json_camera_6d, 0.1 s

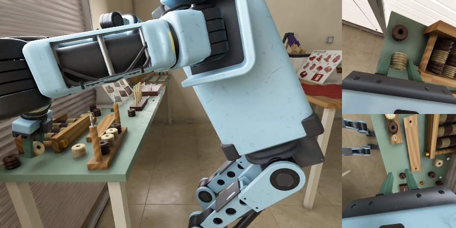R -227 -170 828, 5 94 32, -100 5 0, 32. L -430 111 600, -27 89 38, -2 -40 92, 41. Base. Camera 1109, -5 -95 -32
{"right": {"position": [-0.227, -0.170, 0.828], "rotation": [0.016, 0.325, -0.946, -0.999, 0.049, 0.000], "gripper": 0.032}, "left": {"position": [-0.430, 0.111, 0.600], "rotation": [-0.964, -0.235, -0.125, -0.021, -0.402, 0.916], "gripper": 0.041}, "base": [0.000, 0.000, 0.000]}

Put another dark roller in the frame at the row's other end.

{"right": {"position": [-0.227, -0.169, 0.828], "rotation": [0.016, 0.324, -0.946, -0.999, 0.049, 0.000], "gripper": 0.032}, "left": {"position": [-0.427, 0.112, 0.599], "rotation": [-0.947, 0.018, -0.322, -0.308, -0.343, 0.887], "gripper": 0.029}, "base": [0.000, 0.000, 0.000]}
